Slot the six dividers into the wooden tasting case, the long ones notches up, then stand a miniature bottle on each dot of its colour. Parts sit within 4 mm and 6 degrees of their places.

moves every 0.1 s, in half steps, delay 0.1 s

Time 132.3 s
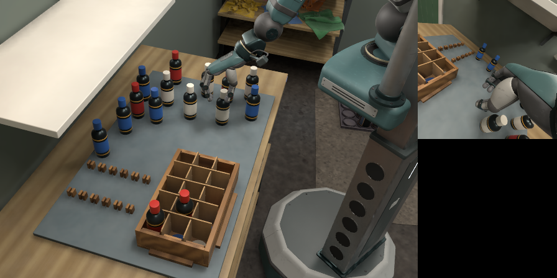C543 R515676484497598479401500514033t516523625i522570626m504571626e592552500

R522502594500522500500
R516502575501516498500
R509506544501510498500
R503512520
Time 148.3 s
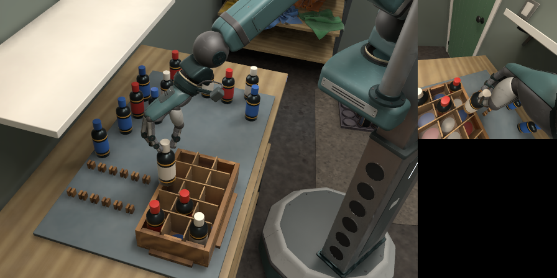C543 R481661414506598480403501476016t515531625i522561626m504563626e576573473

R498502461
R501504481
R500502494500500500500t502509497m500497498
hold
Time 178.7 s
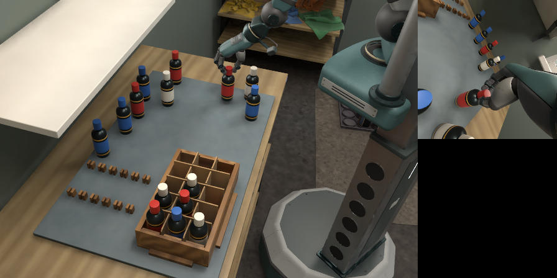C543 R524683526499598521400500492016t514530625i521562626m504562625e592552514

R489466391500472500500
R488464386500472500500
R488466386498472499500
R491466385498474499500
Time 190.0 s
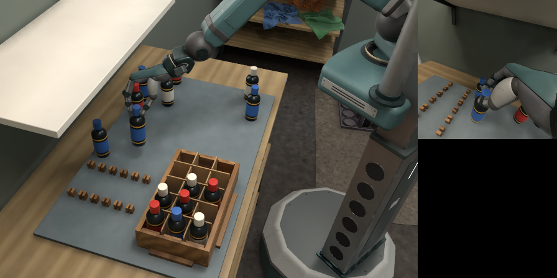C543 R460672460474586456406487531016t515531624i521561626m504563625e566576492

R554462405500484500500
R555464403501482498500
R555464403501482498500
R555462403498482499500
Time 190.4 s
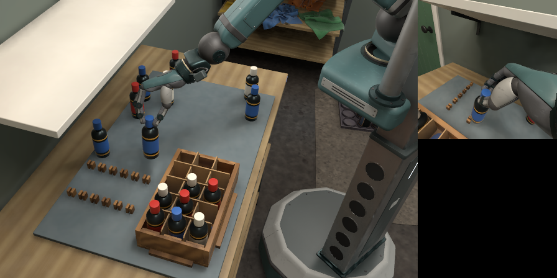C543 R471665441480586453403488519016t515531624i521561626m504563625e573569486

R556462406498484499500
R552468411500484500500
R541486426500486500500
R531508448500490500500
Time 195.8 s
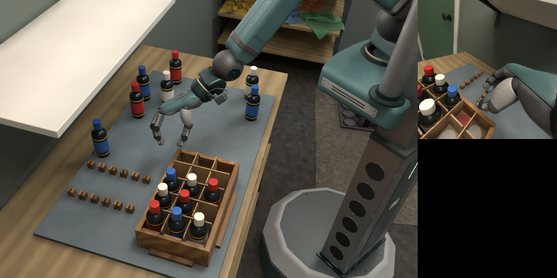C543 R483677439488591461401491508031t515524624i521570625m504570625e574570483

R486498613508514497500
R486498613508514495500
R488500615508514495500
R488498615508514495500
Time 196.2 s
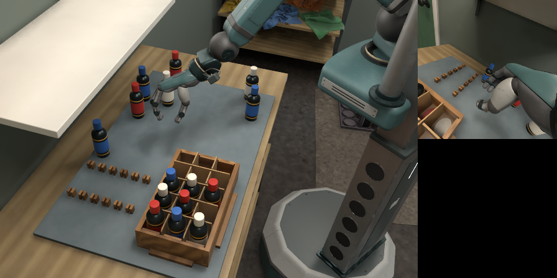C543 R480677460487593466402492516031t515524624i521570625m504570625e574567492

R486498615508514495500
R486498615506514496500
R488498615507514494500
R488498615507514494500
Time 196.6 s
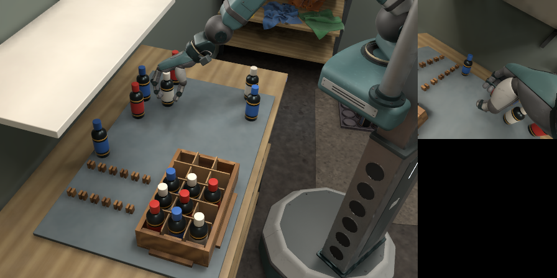C543 R478677483488595473403495525031t515524624i521570625m504570625e574566501

R488498615507514494500
R486498613507514494500
R488498609507512494500
R489498594504510495500
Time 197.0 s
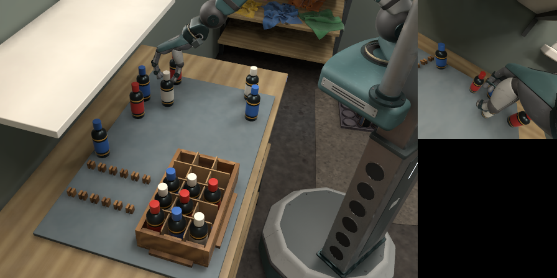C543 R475677509490597478407498536031t515524624i521570625m504570625e573567510

R493500573503508497500
R497506542
R499510519
R500508504500500500500
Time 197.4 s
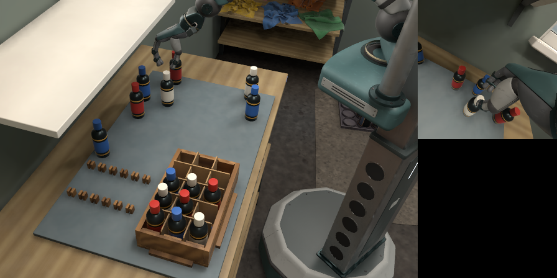C543 R474677524491598481409500541031t515524624i521570625m504570625e572568516

hold
hold
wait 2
R500510500
R500520500t500504500i500496500m500495500
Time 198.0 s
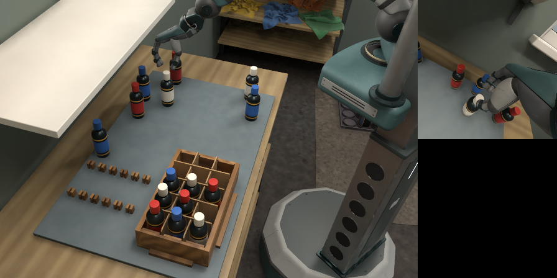C543 R474678525491598481409500541031t515524624i521570625m504570625e571569516

R500530500
R500532500i500496500m500495499
R500530500t500503500i500496500m500494499
R500524500t500503500i500496500m500495500
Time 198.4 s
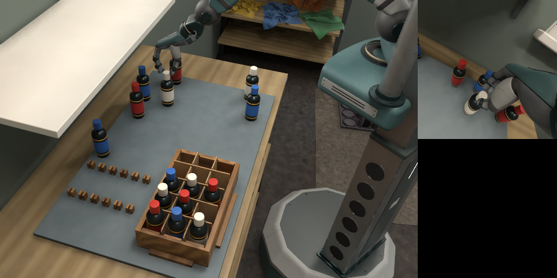C543 R474684525492598481409500541023t515528624i521566625m504565625e569572516

R500512500i500496500
Rt500498500i500496500
R502502501t500499500i499500500
Rt500504499i499498499m500499499
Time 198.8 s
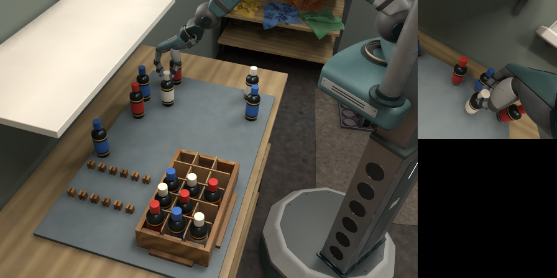C543 R473686525491598481409500541019t515528624i521562625m504562625e567574516

Rt501509498i500497499m500498499
hold
Ri500496499
Rt500504499i500497499
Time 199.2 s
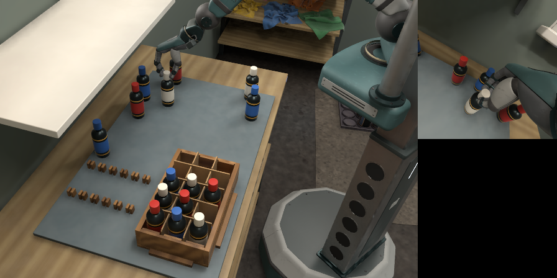C543 R474687525491598481409500541017t515530624i521562625m504561625e567574516

hold
hold
R501484498
R502470490500498500500
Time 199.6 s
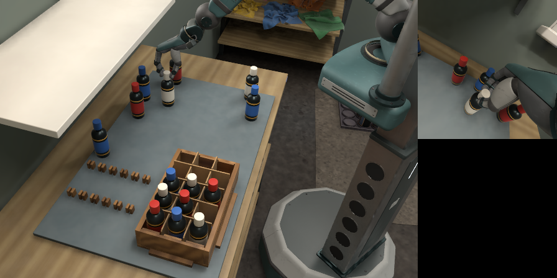C543 R474687525492598481409500541017t515529624i522562625m504561625e567574516

R510464463500494500500
R520464433500488500500
R526464411500484500500t500505499
R527462403500482500500t500506499
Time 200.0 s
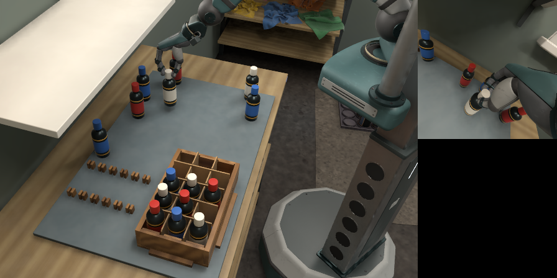C543 R476680515493598481406500535017t515529624i522562625m504561625e571569513

R528462399500482500500t500507499i499496499
R528462399498482499500m500497499
R527462397498482499500
R527462397498482499500t501507498
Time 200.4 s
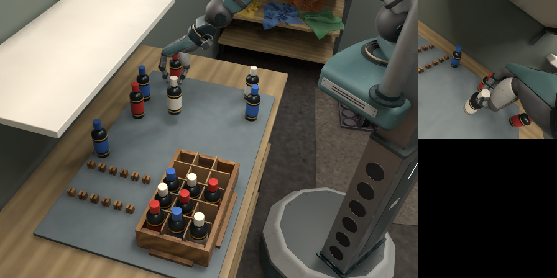C543 R482672495495598480403500523017t515530624i521562625m504561625e577562505

R529464398500480500500
R529464398500480500500
R527462397500480500500
R527464397498480499500
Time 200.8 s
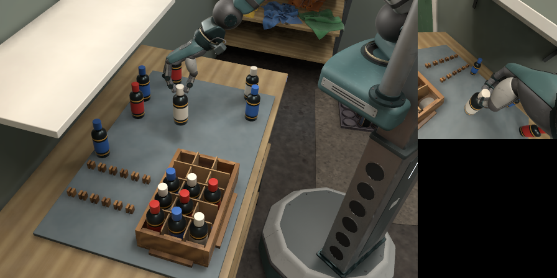C543 R488664474498598480400499509017t515530624i521562625m504561625e584557498

R530470396499480497500
R530474394498480499500
R530482394500480500500
R531492392500480500500
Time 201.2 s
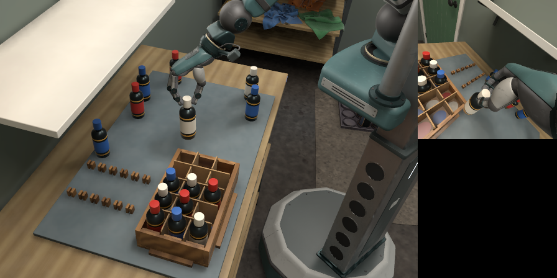C543 R493658453501598479400500495017t515530624i521562625m504561625e588555492

R530502394500480500500
R529506398500482500500
R524508415500484500500
R521510435500488500500
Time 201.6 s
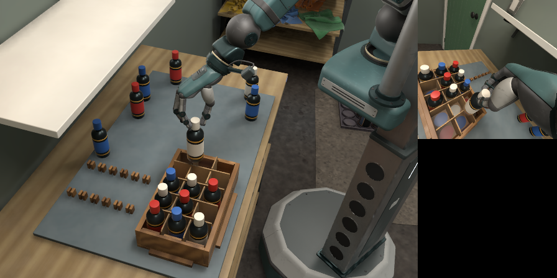C543 R498659434504598480402500482017t515530624i521562625m504561625e589557485

R513508462
R507508481498498499500
R503504493
hold
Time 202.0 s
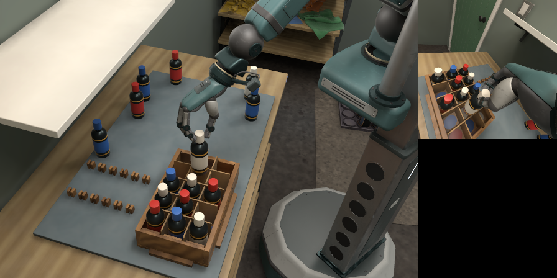C543 R501661425505598480403501477017t515530624i521562625m504561625e588559481

hold
hold
Rt499507499i500495499
hold
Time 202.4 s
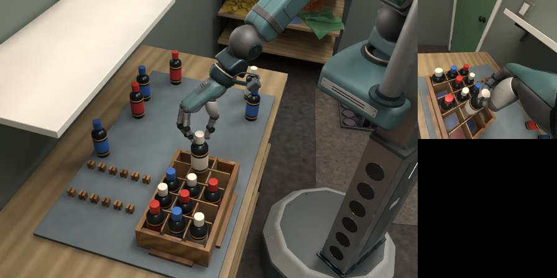C543 R501661425505598480403501477017t515530624i521562625m504561625e588559480

hold
R501510503499498504500
R501522503498498506500
R501542503499498504500
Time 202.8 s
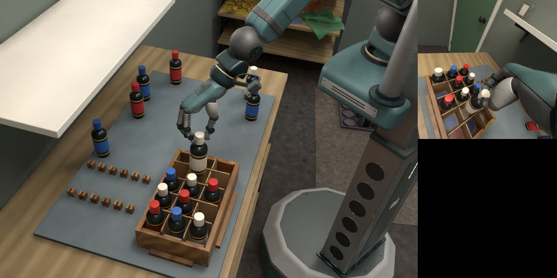C543 R501662425504598480403499476017t514530624i521561625m504561625e588559480

R500556500
R500564500
R500562500t502507498
R501554503
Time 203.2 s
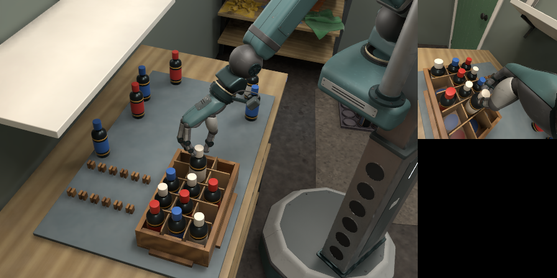C543 R501674425503598479403498476017t514530624i521561625m504561625e583563478

R501544503
R501532503
R500522500
R500512500
